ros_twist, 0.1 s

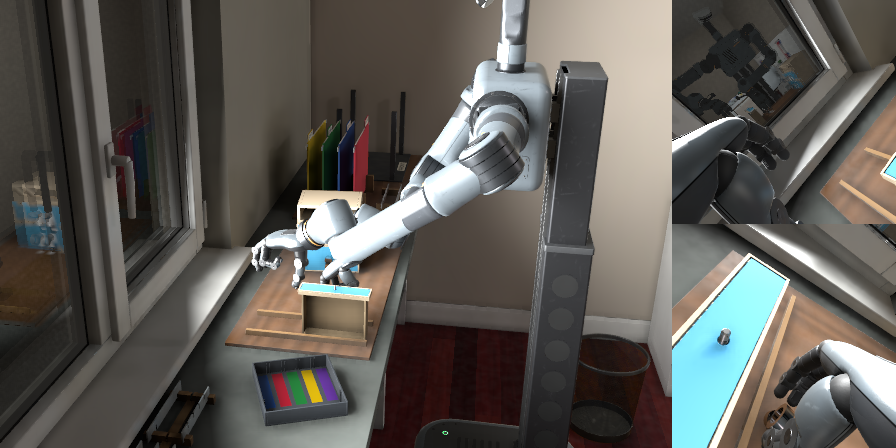R 402 165 49, -25 7 -97, 94 -21 -26, 33, tips 17 22 123, 26 71 124, 6 71 125, -13 41 67. L 509 358 212, 24 -10 -97, -91 33 -26, 71, tips 17 -3 124, 28 -90 125, 6 -91 125, -13 -40 66. Base. Camera 99 1905 967, 17 -91 -37, -98 -18 1

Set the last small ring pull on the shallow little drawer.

right_twist: {linear: {x: -0.005, y: -0.020, z: -0.002}, angular: {x: 0.00, y: 0.00, z: 0.00}}
right_gripper: {position: 0.033}
right_thumb: {thumb_x: 0.000, thumb_y: 0.000, thumb_z: 0.000}
right_index: {index_x: 0.000, index_y: 0.000, index_z: 0.000}
right_middle: {middle_x: 0.000, middle_y: 0.000, middle_z: 0.000}
right_ring: {ring_x: 0.000, ring_y: 0.000, ring_z: 0.000}
left_twist: {linear: {x: 0.000, y: 0.000, z: 0.000}, angular: {x: 0.00, y: 0.00, z: 0.00}}
left_gripper: {position: 0.071}
left_thumb: {thumb_x: 0.000, thumb_y: 0.000, thumb_z: 0.000}
left_index: {index_x: 0.000, index_y: 0.000, index_z: 0.000}
left_middle: {middle_x: 0.000, middle_y: 0.000, middle_z: 0.000}
left_ring: {ring_x: 0.000, ring_y: 0.000, ring_z: 0.000}
cmd_vel: {linear: {x: 0.000, y: 0.000}, angular: {z: 0.00}}
